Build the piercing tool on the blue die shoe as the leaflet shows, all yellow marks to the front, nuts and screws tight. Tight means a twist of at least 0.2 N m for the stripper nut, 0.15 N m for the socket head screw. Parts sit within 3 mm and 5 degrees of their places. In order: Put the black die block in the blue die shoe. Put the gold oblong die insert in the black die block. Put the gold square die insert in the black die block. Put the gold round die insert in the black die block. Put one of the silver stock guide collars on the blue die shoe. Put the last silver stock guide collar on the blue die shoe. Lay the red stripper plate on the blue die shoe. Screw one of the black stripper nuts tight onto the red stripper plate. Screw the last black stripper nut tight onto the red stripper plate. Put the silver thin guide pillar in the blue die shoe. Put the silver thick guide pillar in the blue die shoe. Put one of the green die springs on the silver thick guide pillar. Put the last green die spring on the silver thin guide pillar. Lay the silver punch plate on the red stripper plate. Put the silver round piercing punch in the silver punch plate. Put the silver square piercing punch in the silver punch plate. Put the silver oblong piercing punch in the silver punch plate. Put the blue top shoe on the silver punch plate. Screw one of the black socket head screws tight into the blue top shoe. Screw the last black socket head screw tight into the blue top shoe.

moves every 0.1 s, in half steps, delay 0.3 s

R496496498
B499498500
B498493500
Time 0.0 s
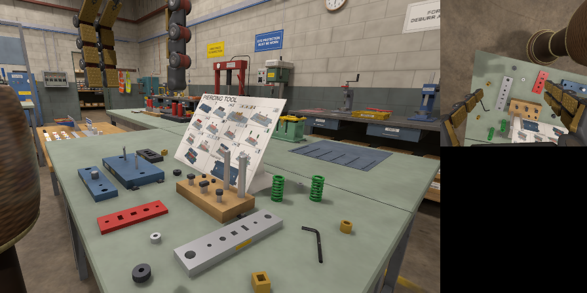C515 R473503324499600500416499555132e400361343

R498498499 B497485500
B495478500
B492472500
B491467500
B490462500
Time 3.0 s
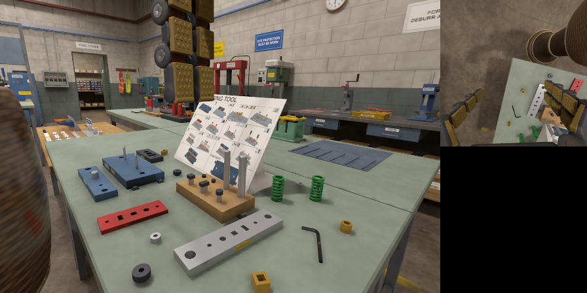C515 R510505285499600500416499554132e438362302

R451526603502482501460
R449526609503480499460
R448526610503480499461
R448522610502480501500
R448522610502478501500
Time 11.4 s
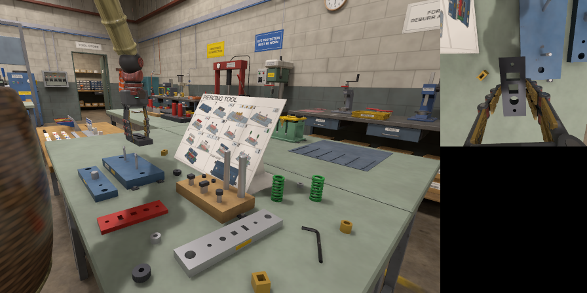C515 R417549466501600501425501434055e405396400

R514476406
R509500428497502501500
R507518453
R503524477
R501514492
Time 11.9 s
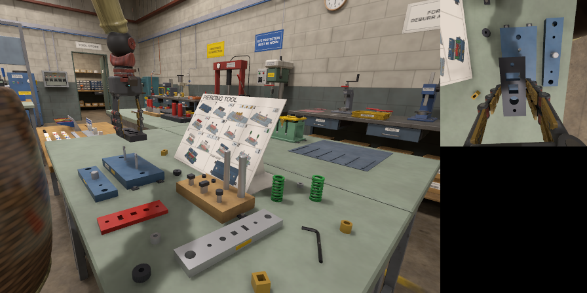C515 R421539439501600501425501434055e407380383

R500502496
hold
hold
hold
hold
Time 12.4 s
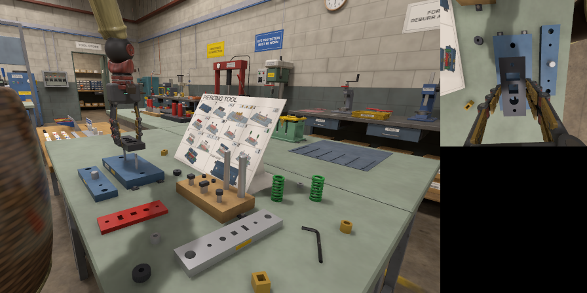C515 R422545433500600500424500435055e409383384

R503496497
R503498493500498500500
R503500488
R503498488
R502498490
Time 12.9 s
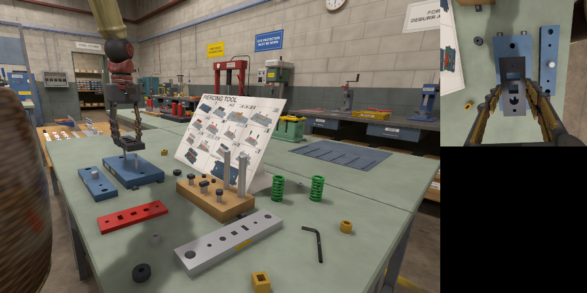C515 R422546432500600500424500435055e409383384

R502496494
R502496496
R501494498
R499496497
hold
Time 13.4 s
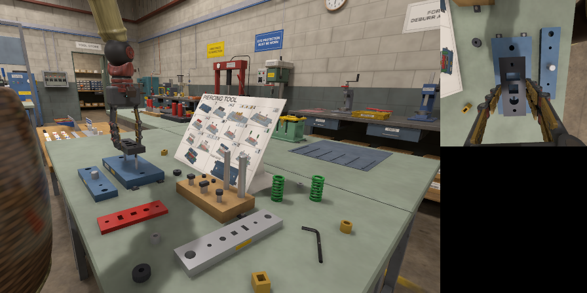C515 R423548431500600500425500434055e410384385

R502496496
R500498496
R500500496
R500500496
R500498496
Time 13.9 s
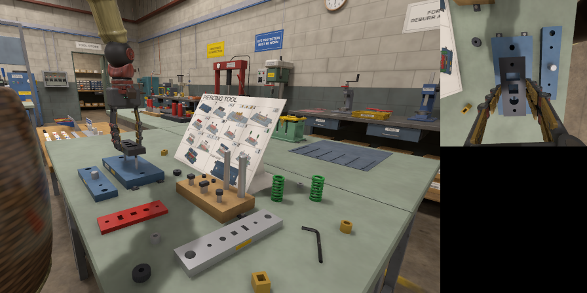C515 R423549431500600500425500434055e410385385

hold
hold
R500508496
R500524496
R500536496
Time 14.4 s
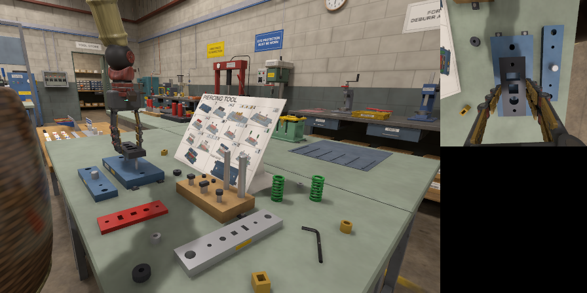C515 R423551431500600500425500434055e410386386

R500538496
R500526496
R500510496
hold
hold
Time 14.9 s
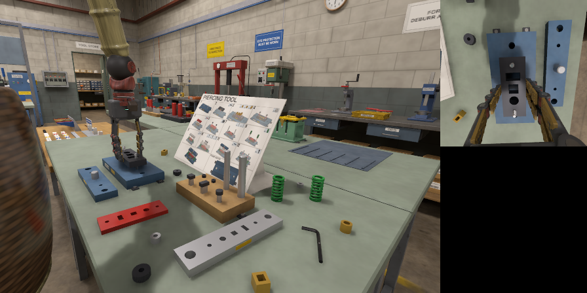C515 R423559431500600500425500434056e411392391

R500498496502500501510
R500498496500500500509
hold
hold
hold
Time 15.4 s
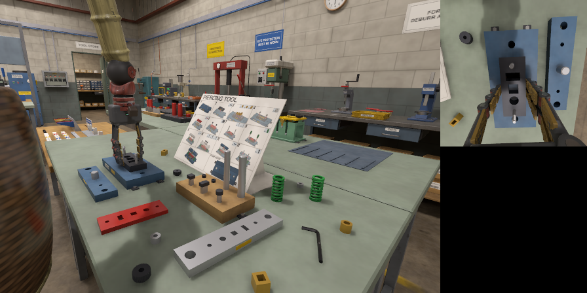C515 R423562431500600500425500434056e412394392

hold
hold
hold
R501484498
R501470498502500501482
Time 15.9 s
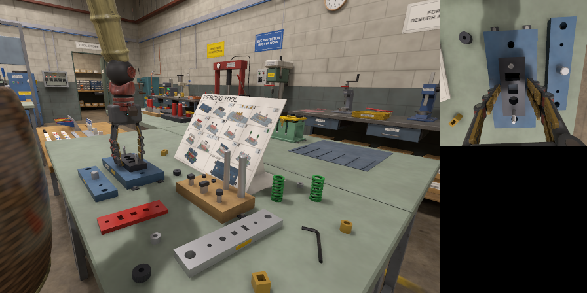C515 R423562431500600500425500434065e412395392

R503452503502498501500
R505440513500494500500
R517436547500482500500
R526444576498470499500
R534464604498458499500
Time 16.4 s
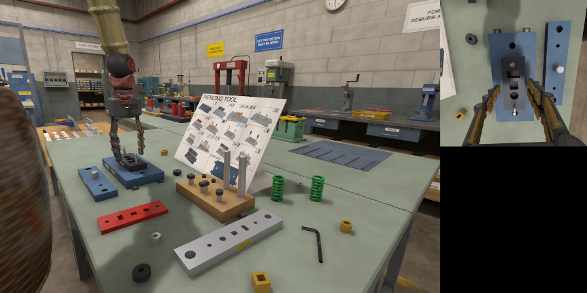C515 R423556431500600500425500434064e411390389

R537486616500450500500
R540502620500446500500
R539510617500446500500
R534526604503454499500
R528540586504464500500
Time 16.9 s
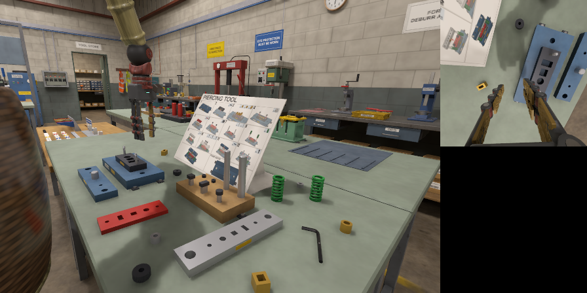C515 R431546457500600500454500411047e412391394

R519550558503476499500
R512552533503486499500
R505542513
R502526501
R499508497
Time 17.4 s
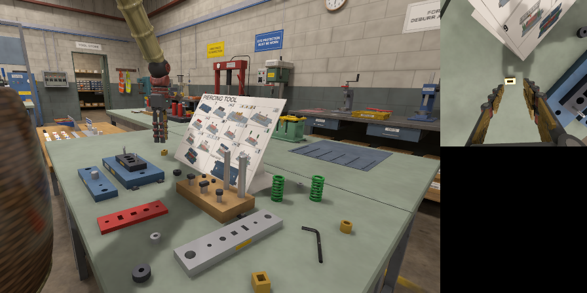C515 R438556481500600499487499401047e417411408

hold
hold
R502498496
hold
hold
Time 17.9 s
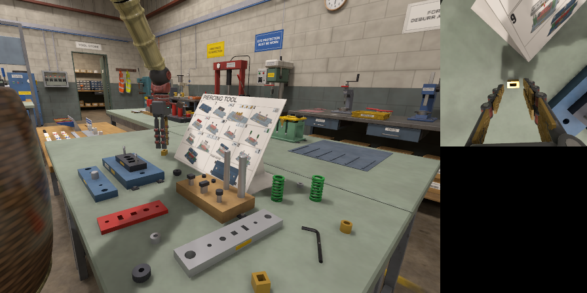C515 R439561483500600500488500401047e418417410

R501518498
R500534500500500500474
R499528497
hold
hold
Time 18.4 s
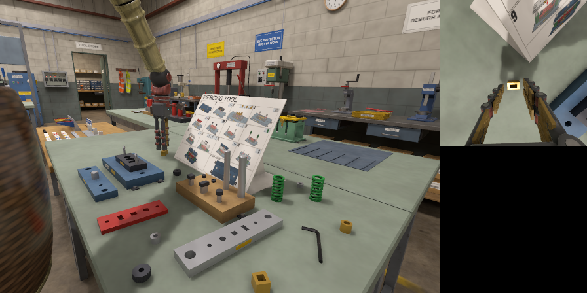C515 R439565483500600500488500401047e418418411

R500494496
hold
hold
hold
hold
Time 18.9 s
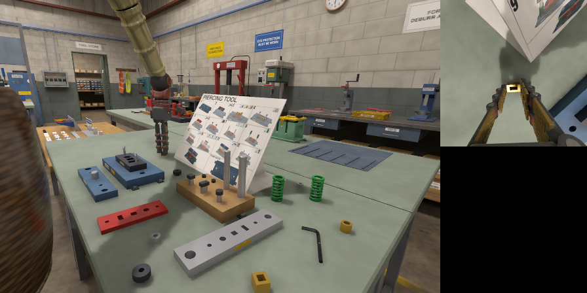C515 R439567483500600500488500401032e418421412

hold
R502484496
R501472494
R497456481501506498500
R491448461499512497500
R485442435499520493500
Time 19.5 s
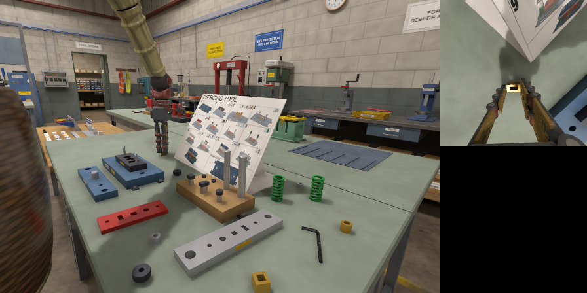C515 R439567483500600500488500401031e418421412

R480446411498530490500
R477454392497538488500
R476460383496544485500
R474468378497548486500
R474474378498550484500
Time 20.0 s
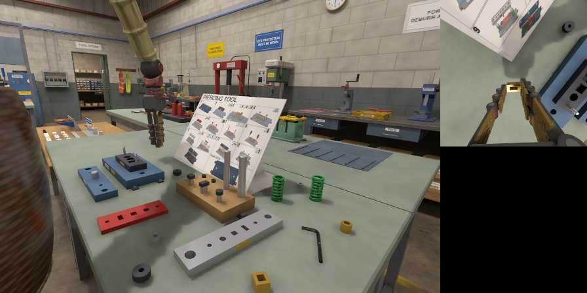C515 R436554470505600500473501404031e414403403

R475484385500546485500
R477494396499538487500
R483512419500528489500
R490526443501518494500
R496530470499508497500
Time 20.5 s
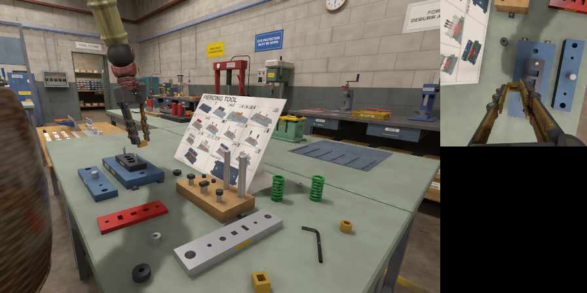C515 R429546439518598495436508423031e405388389

R499522491
hold
R500500496
hold
hold
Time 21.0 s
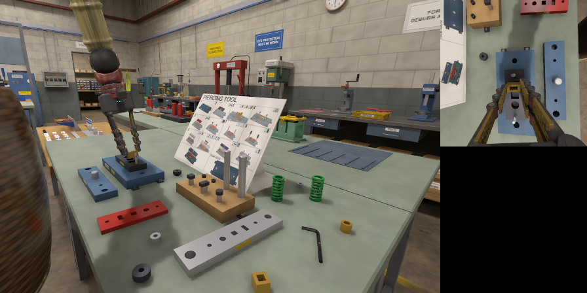C515 R426552426523597492426512433031e402390386

hold
R503500499
R503504499
R502506496
R502504496
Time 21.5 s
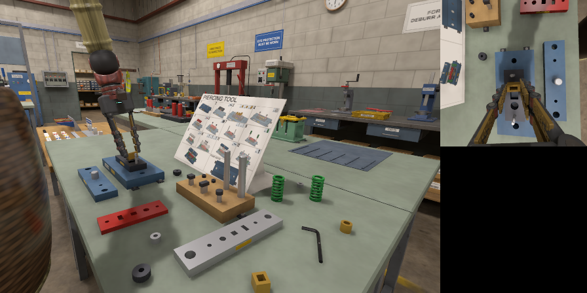C515 R426553426523597492426512433031e402390386

hold
R499500497
R497500497502500501500
R497498497503500503500
R500498496504500511500
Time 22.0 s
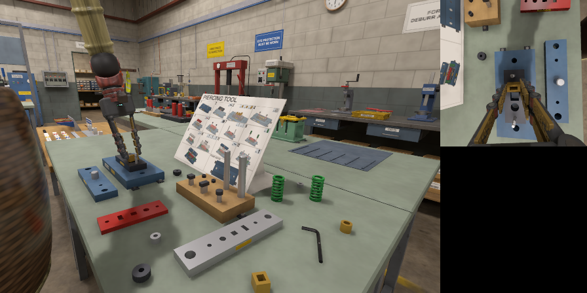C515 R426555426523597492426512433031e403392387

R504498495504500515500
R505500493505500518500
R505502493507500518500
R506502492507500518500
R508502492506500516500
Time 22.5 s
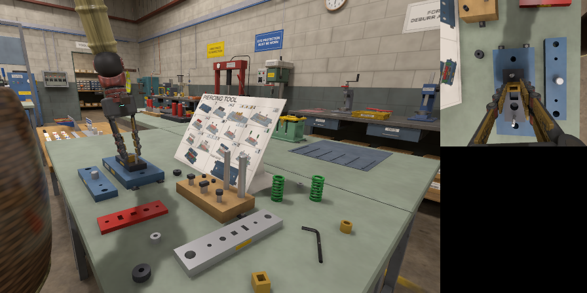C515 R426555426516599494425508434031e406390387

R505502493504500511500
R504504495
R502504496
R502504496500500500500
hold
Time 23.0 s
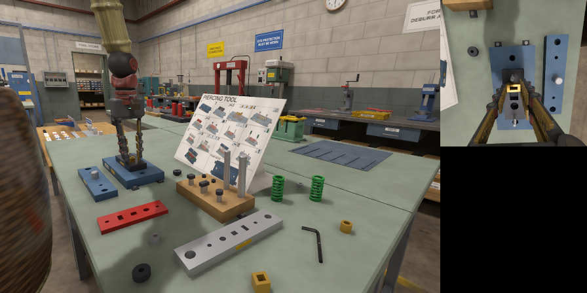C515 R428556425501600500425501434031e415389388

hold
hold
R502496496500500500510
hold
hold
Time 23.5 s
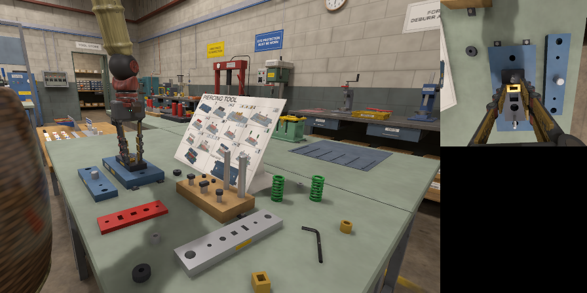C515 R428558425500600501425501434031e415390389

hold
hold
hold
hold
hold
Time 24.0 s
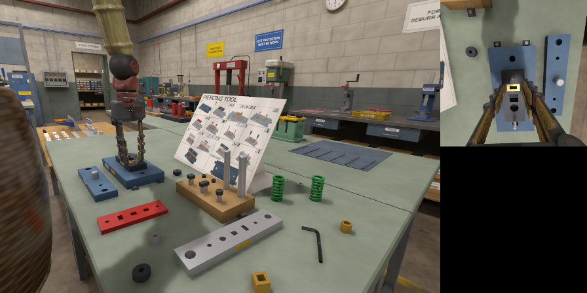C515 R428558425500600501425500434042e416390388

hold
R502486496500500500495
R502476494
R512464483500502500500
R525460467500504500500
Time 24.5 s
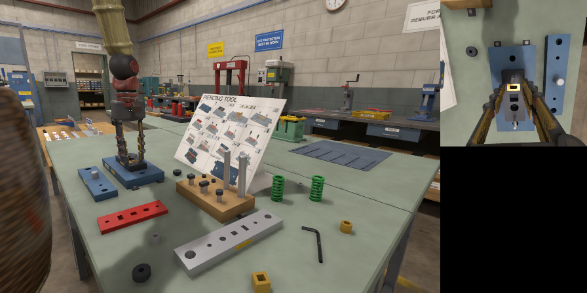C515 R428558425500600500425500434042e415390389

R545464445500508500500
R561474424500510500500
R573486412500512500500
R577492407498514499500
R576498404498516499500
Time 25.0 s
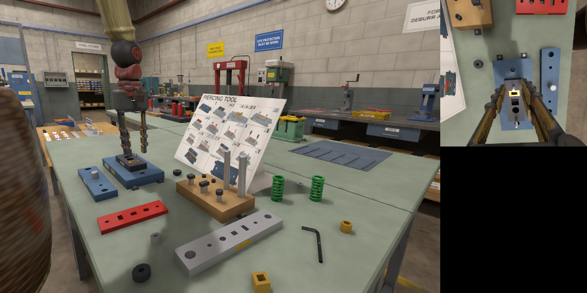C515 R435549416500600501422501437037e418383381

R576500404498518499500
R579502403498518499500
R579502401498516499500
R579504401498518499500
R579504403497518497500
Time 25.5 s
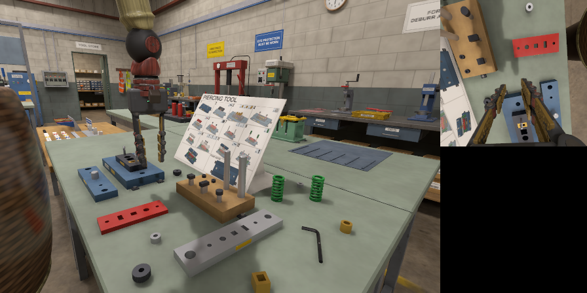C515 R456548392500600501414500449037e432379367

R577504402497518497500
R577504402498518499500
R579502403498518499500
R578502405496518498500
R576504404496516498500
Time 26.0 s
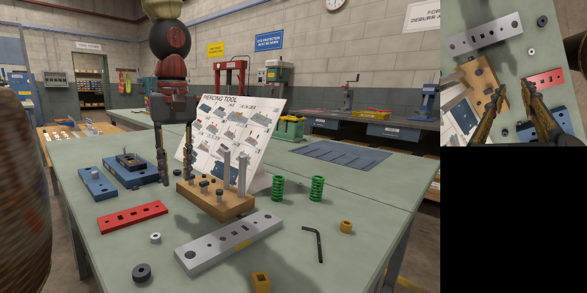C515 R477550366500600501407500464037e447380350

R576504404499516497500
R576508404499516497500
R575510406496516498500
R570516413496514498500
R562520422498512499500
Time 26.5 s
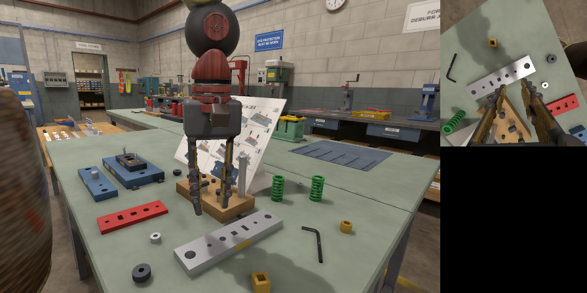C515 R499551341500600502402500479037e459384332

R548528438498510499500
R534530456
R517528477
R504520491499502497500
R499510497
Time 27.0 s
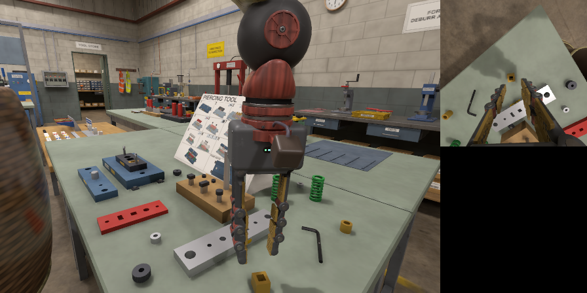C515 R516558320499600501400499490037e470392318

hold
hold
hold
hold
R497498503
